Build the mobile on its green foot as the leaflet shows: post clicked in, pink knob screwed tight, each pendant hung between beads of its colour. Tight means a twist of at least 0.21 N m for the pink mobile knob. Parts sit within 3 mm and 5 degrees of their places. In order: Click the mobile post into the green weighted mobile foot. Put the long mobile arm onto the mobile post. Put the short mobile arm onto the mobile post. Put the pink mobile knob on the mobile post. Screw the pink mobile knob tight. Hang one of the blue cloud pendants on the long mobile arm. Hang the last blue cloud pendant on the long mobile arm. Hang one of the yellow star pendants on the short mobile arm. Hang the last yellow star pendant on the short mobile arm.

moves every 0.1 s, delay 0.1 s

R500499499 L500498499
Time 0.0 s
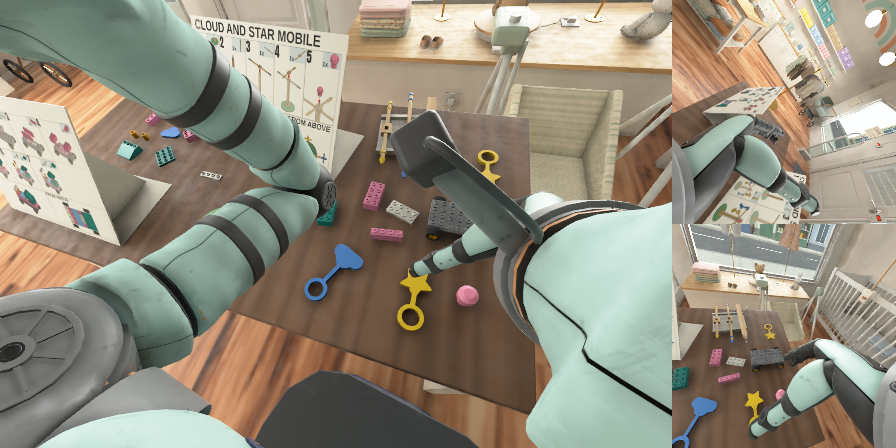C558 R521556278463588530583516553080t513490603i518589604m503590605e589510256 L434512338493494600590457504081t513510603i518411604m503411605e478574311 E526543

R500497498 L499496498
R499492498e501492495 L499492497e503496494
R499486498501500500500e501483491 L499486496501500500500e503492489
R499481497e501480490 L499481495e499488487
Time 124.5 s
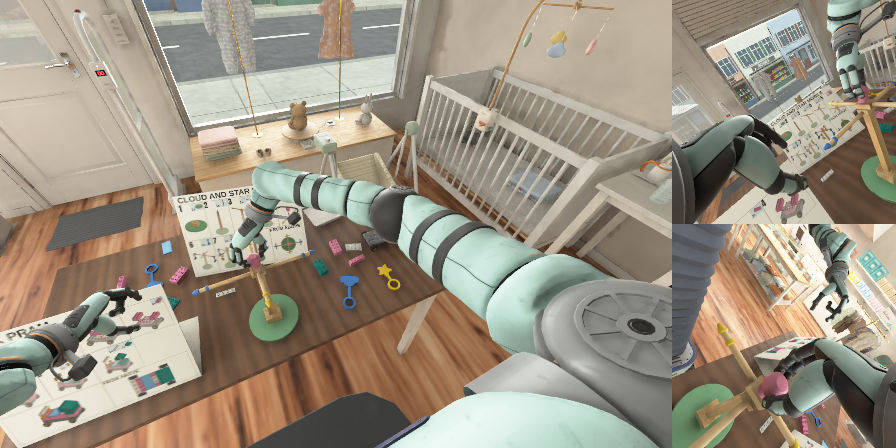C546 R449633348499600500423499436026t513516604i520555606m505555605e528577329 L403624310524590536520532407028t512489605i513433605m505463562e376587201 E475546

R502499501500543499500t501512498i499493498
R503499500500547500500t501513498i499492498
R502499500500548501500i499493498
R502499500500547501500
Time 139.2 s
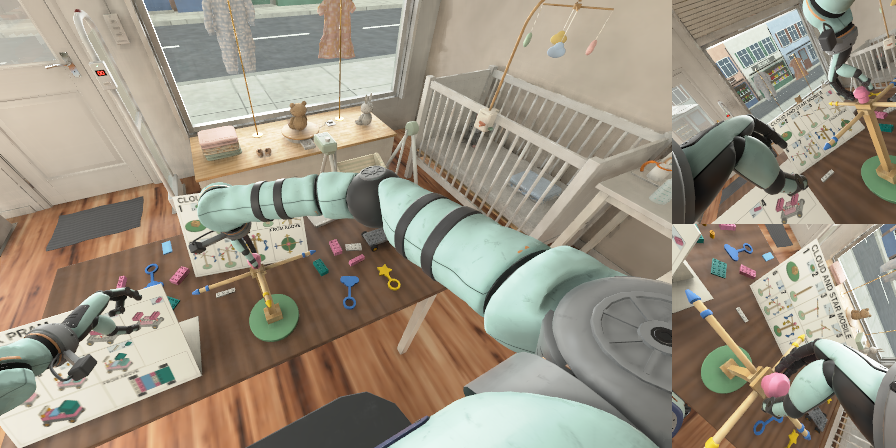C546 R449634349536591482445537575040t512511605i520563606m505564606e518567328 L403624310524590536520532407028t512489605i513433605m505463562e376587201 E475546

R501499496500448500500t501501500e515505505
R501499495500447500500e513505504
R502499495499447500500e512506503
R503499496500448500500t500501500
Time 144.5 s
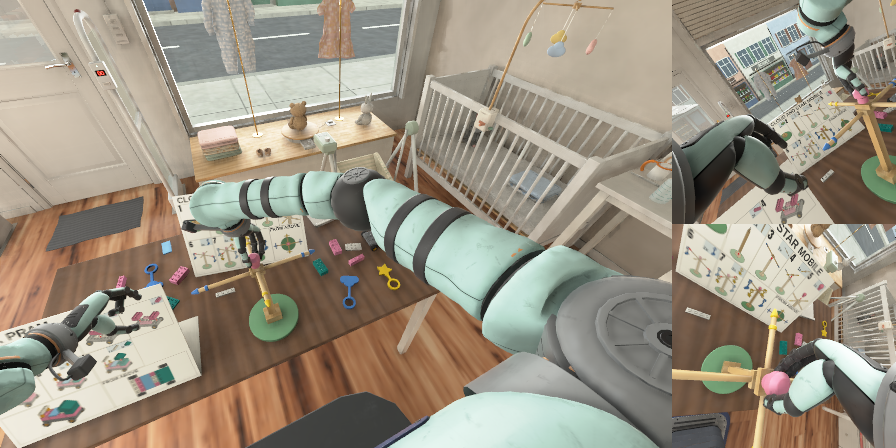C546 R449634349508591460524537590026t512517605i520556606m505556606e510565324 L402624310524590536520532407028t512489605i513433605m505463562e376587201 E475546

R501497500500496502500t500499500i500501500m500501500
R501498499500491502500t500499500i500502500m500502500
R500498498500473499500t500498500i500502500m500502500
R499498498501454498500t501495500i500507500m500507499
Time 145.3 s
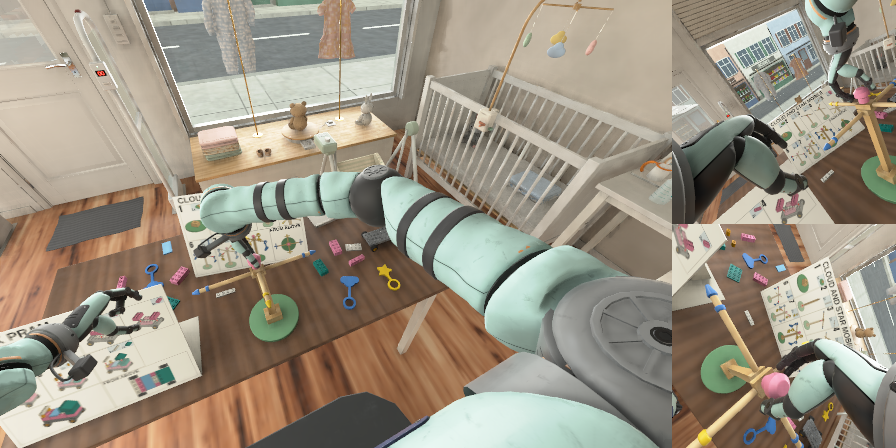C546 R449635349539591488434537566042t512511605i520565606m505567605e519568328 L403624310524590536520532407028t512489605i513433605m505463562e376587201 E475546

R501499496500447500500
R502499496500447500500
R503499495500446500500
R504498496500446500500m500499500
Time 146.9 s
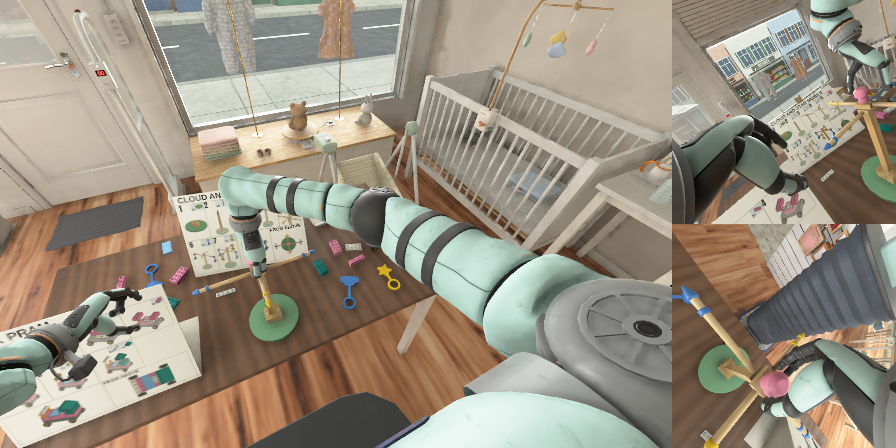C546 R450635348468591525537537415041t513512605i520566606m505566605e518575325 L403624310524590536520532407028t512489605i513433605m505463562e376587201 E475546

Rt500505500i500494500m500495500
hold
Rt500505500i500494500m500495500
R501498499t500500499i500493500m500495500
Rt500499500i500493500m500495500
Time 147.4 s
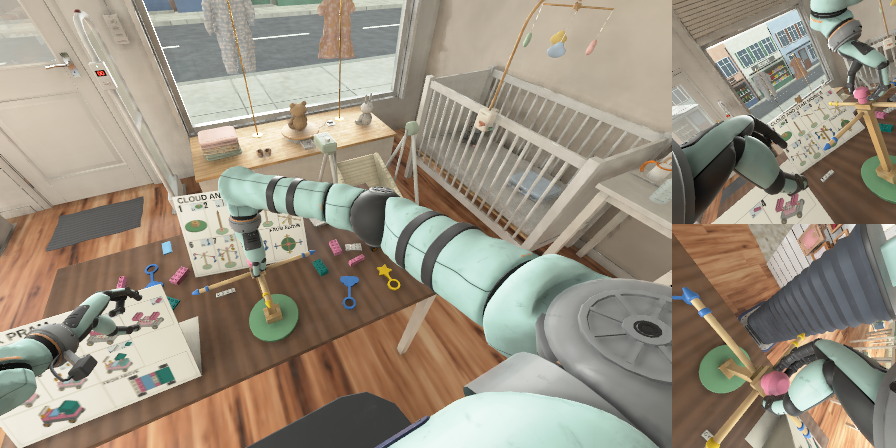C546 R450635348468591525537537415031t513516605i520559606m505560605e517575325 L403624310524590536520532407028t512489605i513433605m505463562e376587201 E475546

Ri500493500m500495500
Ri500499499m500495500
Rt500504500i499496499m500499500
Rt500509498i499494498m500498498
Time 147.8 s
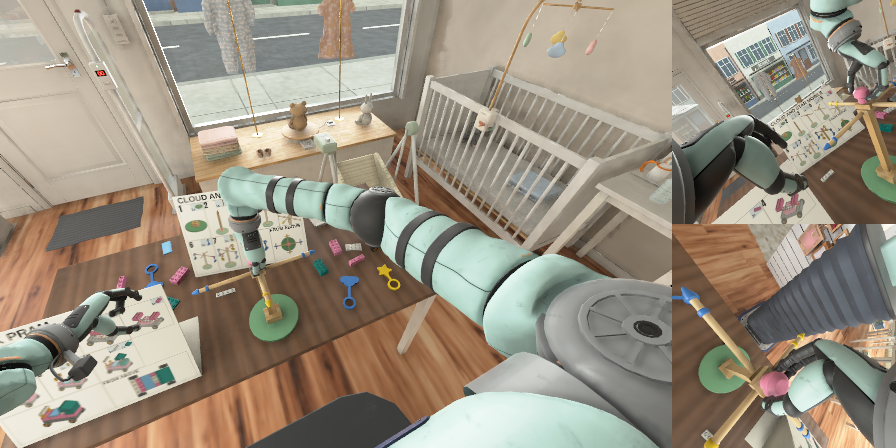C546 R450635348468591525537537415029t513514605i520555606m505556606e517575325 L403624310524590536520532407028t512489605i513433605m505463562e376587201 E475546

Rt500513498i499492498m500496498
R501498499500512500500m500495498e504497503
R500498498500535500500t500510498
R499498497500550500500t502510498
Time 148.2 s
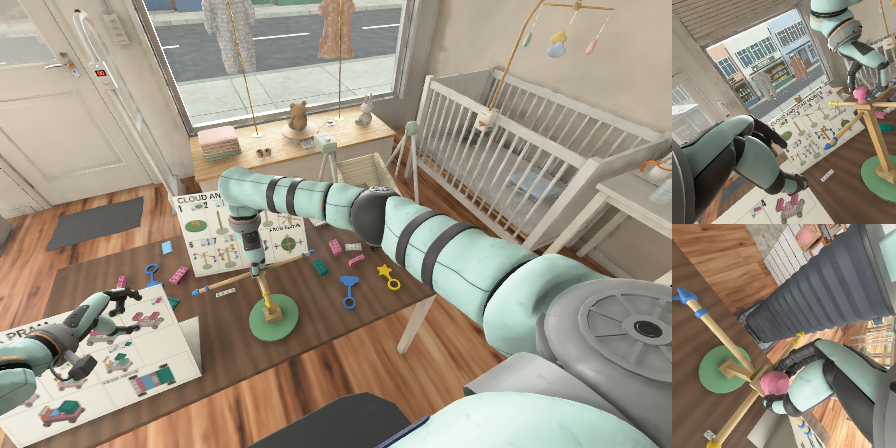C546 R450635348473591530523537410026t512516604i521554606m505556605e520575326 L403624310524590536520532407028t512489605i513433605m505463562e376587201 E475546

R498498498500554500500t502511498i498492498
R498498499500555500500t503512498m500494498
R497497499500555500500
R497497500500555501500
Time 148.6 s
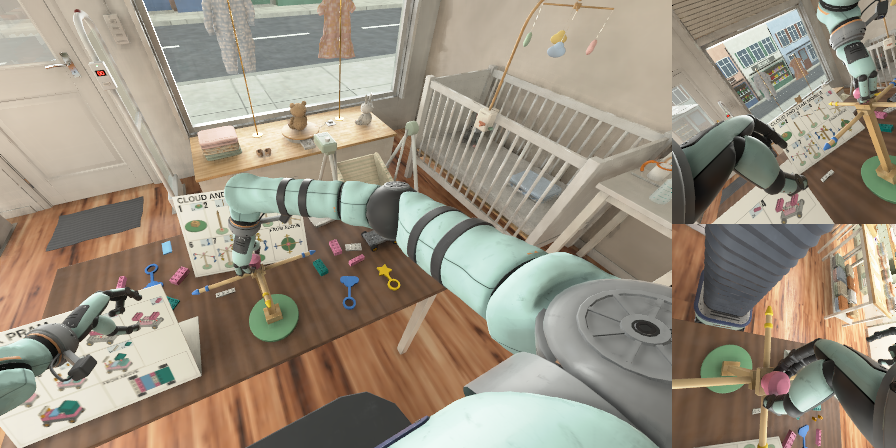C546 R449635348505591541449537423026t512516604i520554606m505556605e526574329 L403624310524590536520532407028t512489605i513433605m505463562e376587201 E475546

R498498501500555501500
R499497501500555501500e497487504
R499497502500555501500
R499497503500555500500
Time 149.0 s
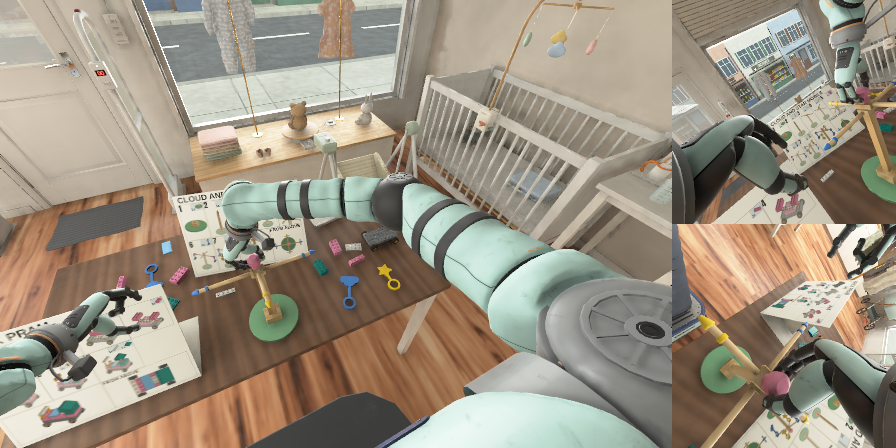C546 R449635348533591524408537487026t512516604i520554606m505556605e525569330 L403624310524590536520532407028t512489605i513433605m505463562e376587201 E475546

R500497503500555500500
R501497502500555500500
R502497503500555500500
R503497503500555500500
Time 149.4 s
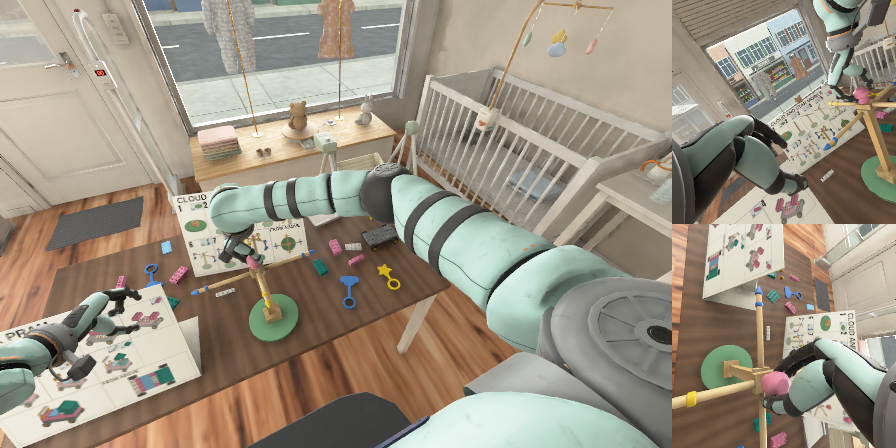C546 R449635349540591494423537553026t512516604i520554606m505556605e520567329 L402624310524590536520532407028t512489605i513433605m505463562e376587201 E475546

R503497502501555500500
R504497501501555499500
R505497501500555499500
R504497500500542500500
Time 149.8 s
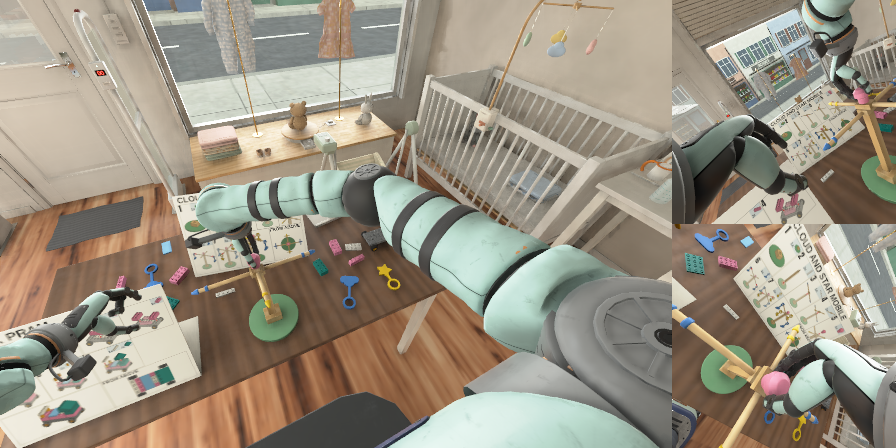C546 R449635349519591464498537593026t512516604i520554606m505556605e511565325 L402624310524590536520532407028t512489605i513433605m505463562e376587201 E475546

R502497499500520500500
hold
hold
hold
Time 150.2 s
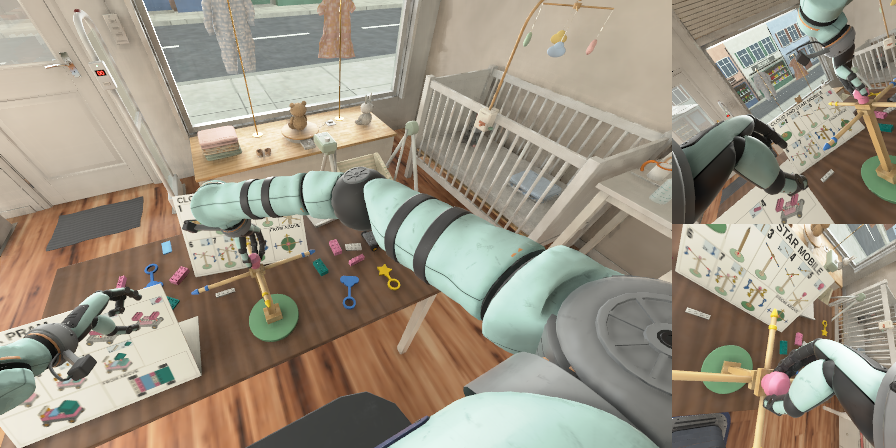C546 R450635349508591460525537590026t512516604i520554606m505556605e510565324 L402624310524590536520532407028t512489605i513433605m505463562e376587201 E475546

R501497499500499500500t502506499i500496499m500497499
R501497499500497501500t500501500i500499500m500499500
R501497499499495501500t500499500i500501500m500501500
R501497499499491502500t500498500i499502500m500502500
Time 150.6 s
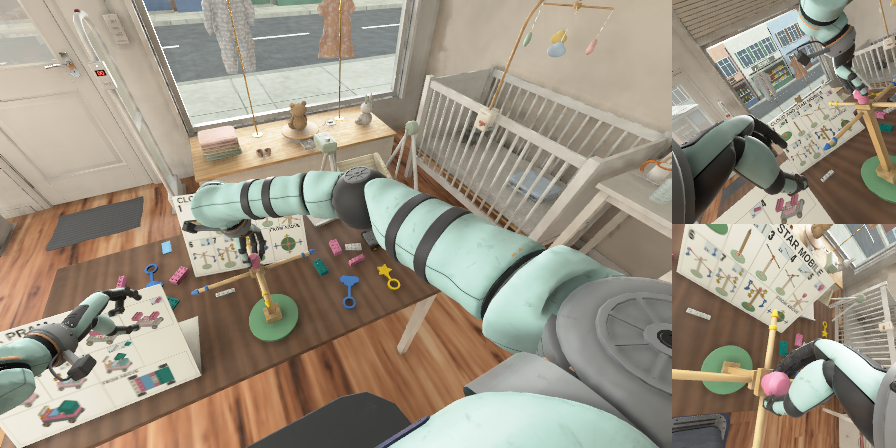C546 R450635349508592461522537590028t511515605i520555606m505557605e511565325 L402624310524590536520532407028t512489605i513433605m505463562e376587201 E475546

R499498498503474502500t500498500i500502500m500502500e510498506
R499498497507456502500t500497500i500502500m500502500
R500497496508448504500t501494500i500510499m500508499
R501498496507447507500t501497500
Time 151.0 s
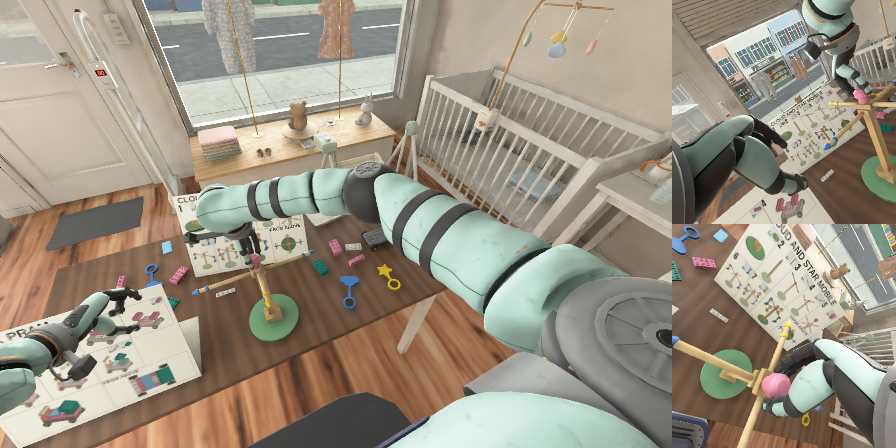C546 R449635349522594474475531592034t511512605i520558606m505560606e520565329 L403624310524590536520532407028t512489605i513433605m505463562e377587201 E475546

R502498497504448508500t501500500m500505500e533505512
R502498497502448509500t501503500i500502500
R502499497500448510500
R503498498499448510500
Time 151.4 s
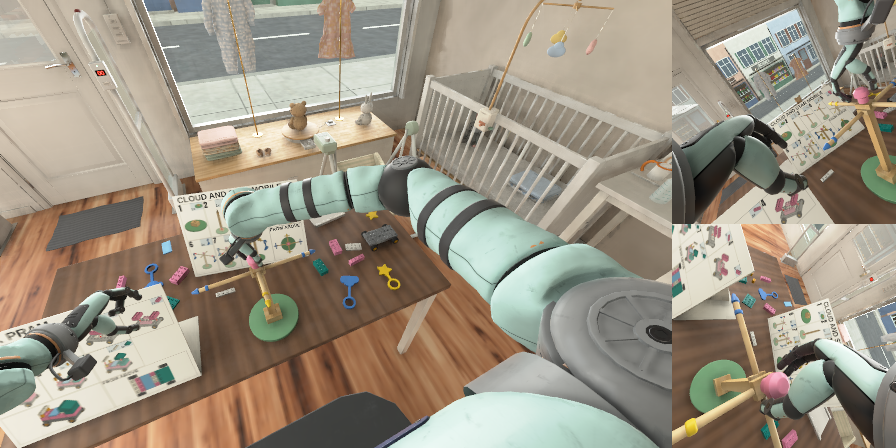C546 R449634348521598499413519545042t513512605i520566605m505566605e533568333 L402624310524590536520532407028t512489605i513433605m505463562e376587201 E475546

R503498499497449509500
R503498500495449508500
R502499500493449508500
R502499499492452507500
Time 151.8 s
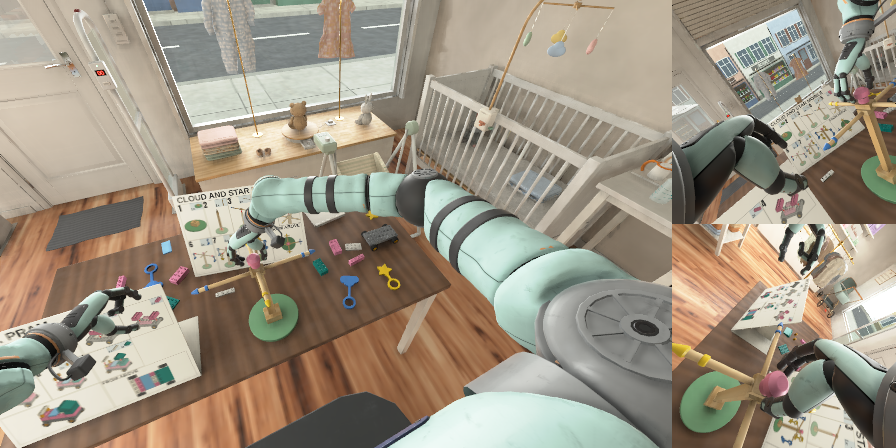C546 R449634349506600505405508468041t513513605i520566605m505566605e533575331 L402624310524590536520532407028t512489605i513433605m505463562e376587201 E475546

R501498498495470505500
hold
hold
hold
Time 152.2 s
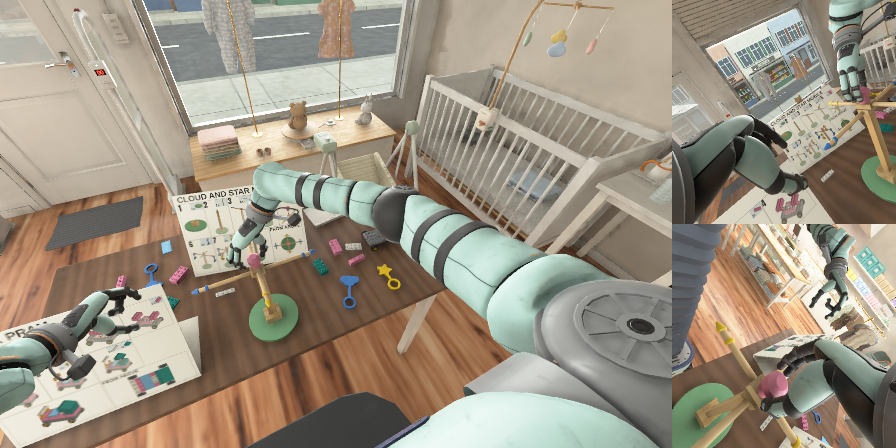C546 R449634348499600500423499436041t513513605i520566605m505566605e527577328 L403624310524590536520532407028t512489605i513433605m505463562e376587201 E475546

R503498499500500500500
hold
hold
hold
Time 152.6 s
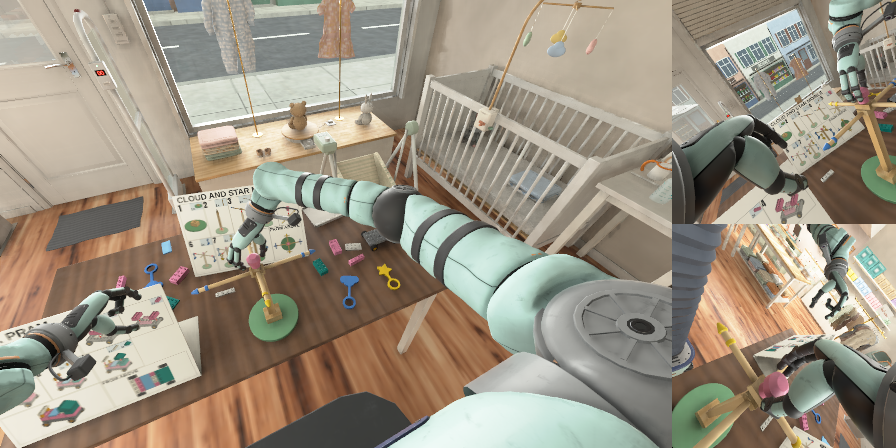C546 R449634348499600500423499436041t513513605i520566605m505566605e527577328 L402624310524590536520532407028t512489605i513433605m505463562e376587201 E475546

Rt500505500i500495500m500495500
hold
Rt500505500i500495500m500495500
Rt500499500i500495500m500495500
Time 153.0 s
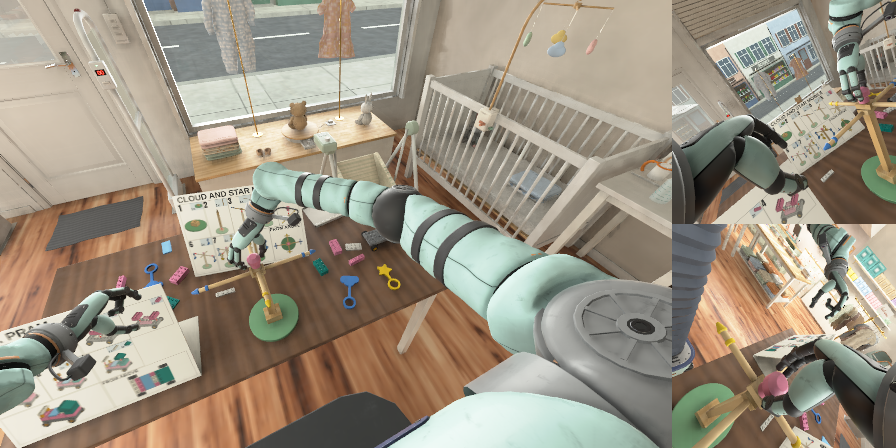C546 R449634348500600500423500436033t513516605i520562605m505562605e527577328 L403624310524590536520532407028t512489605i513433605m505463562e376587201 E475546

Rt500499500i500495500m500495500
Ri500494500m500495500
Ri500494500m500495500
Ri500496500m500495500
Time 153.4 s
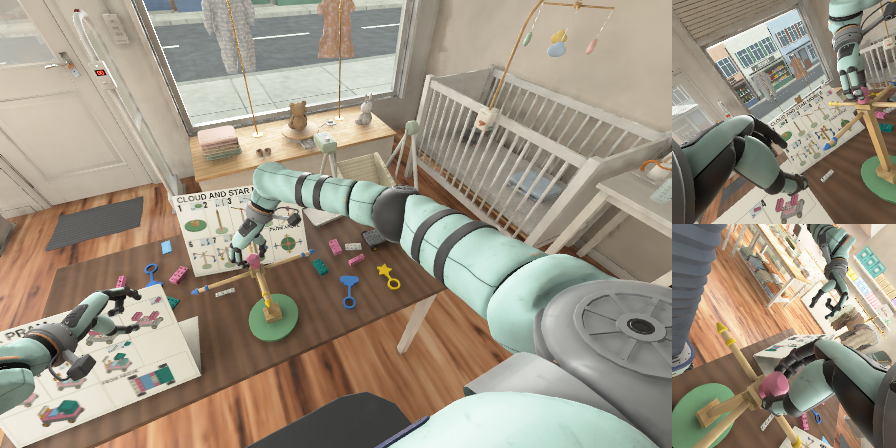C546 R449634348499600500423499436029t513515605i520556606m505556605e527577328 L402624310524590536520532407028t512489605i513433605m505463562e376587201 E475546

Rt500506499i500497499m500498499
R502499500t501518496i499493497m500494497
Rt502528492i498488496m500490495
Rt503529491i498486495m499487494
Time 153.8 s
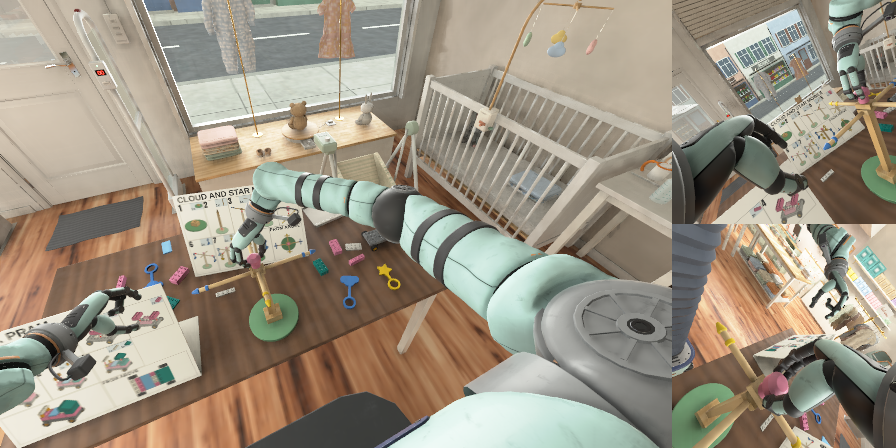C546 R449634348499600500423499436025t513517604i520555605m505555605e527577328 L403624310524590536520532407028t512489605i513433605m505463562e376587201 E475546

R502498499500509500500t503529491i498485495
R502498500500526499500m499486494
R502498500500537500500
R503498500500540501500e530491509
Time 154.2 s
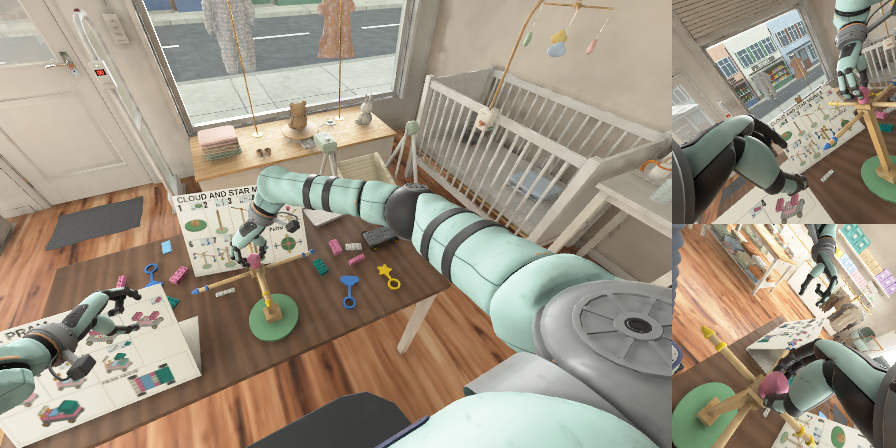C546 R449634348501600500409501458024t512518604i521554605m504554605e533577330 L403624310524590536520532407028t512489605i513433605m505463562e376587201 E475546

R502498500500540500500
R502498500500540500500
R502499499500540500500
R502499499500540500500
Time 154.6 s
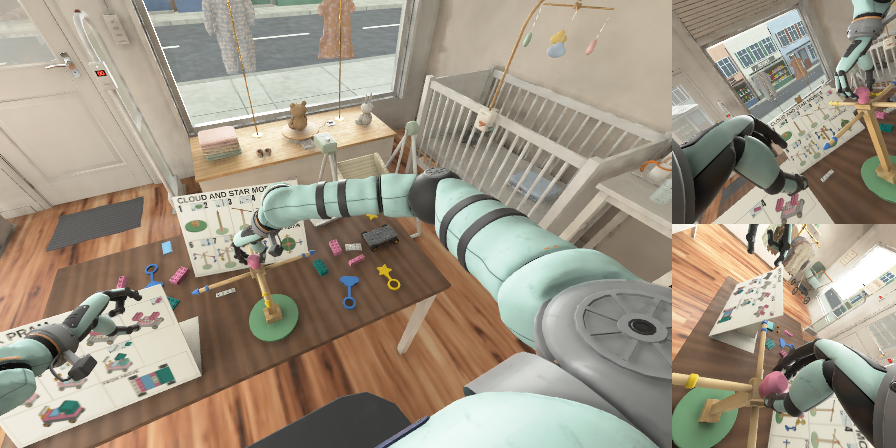C546 R449634349501600500403501526023t511518604i522554605m504554605e542571334 L402624310524590536520532407028t512489605i513433605m505463562e376587201 E475546

R502500499500539501500
R502502500501537501500t506528490i496484494
R503503500501534500500
R502503499500532499500
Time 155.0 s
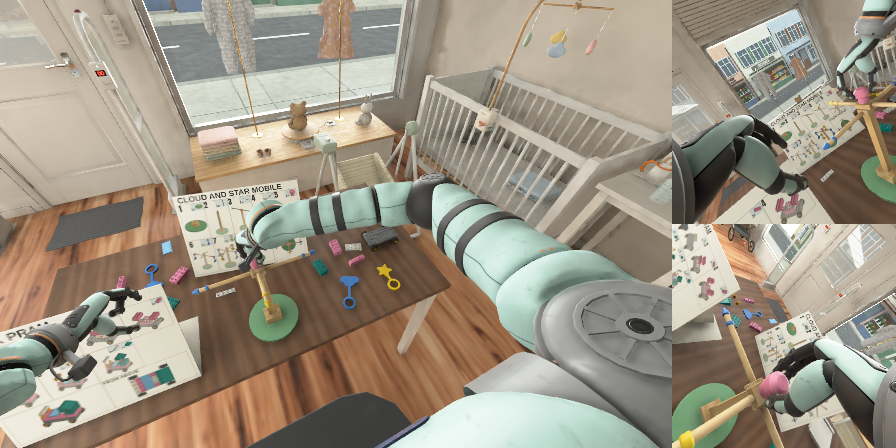C546 R449634349499600500432500573023t510518604i521554605m504554605e539575332 L402624310524590536520532407028t512489605i513433605m505463562e376587201 E475546

R502503500500531499500
R503503500500531499500
R503503499500531499500t509528491
R503503499501531499500
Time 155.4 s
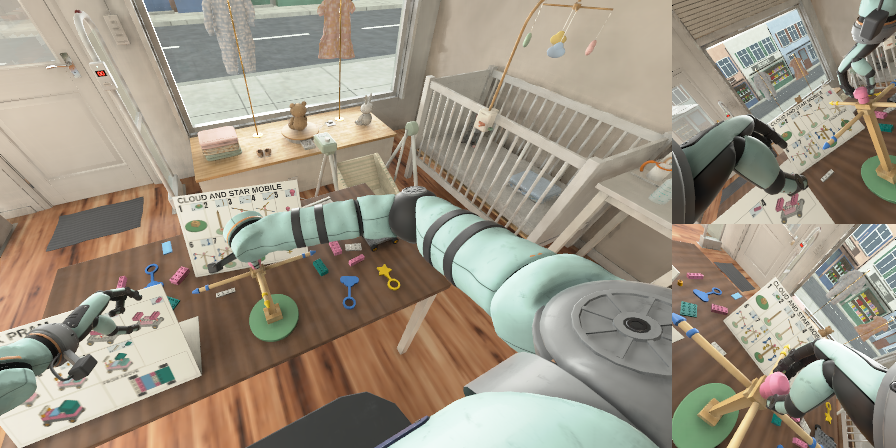C546 R449634349499600499472500596023t508518604i521554605m505555605e531579329 L402624310524590536520532407028t512489605i513433605m505463562e376587202 E475546

R503502499501524499500
R503502499500512499500t511529491
hold
Rt512529491
